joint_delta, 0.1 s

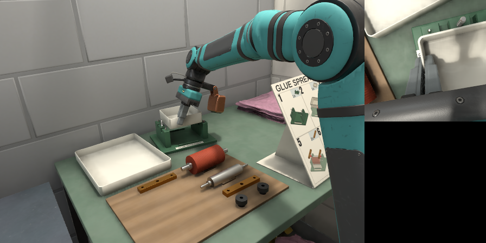R joints 19 13 91 26 77 84, 775 -142 910, 13 40 -91, 95 -32 -1, 3. Base. Camera 59 404 1256, 74 -57 -36, -64 -77 -8

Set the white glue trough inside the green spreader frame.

R499505527501469487501 B500500500
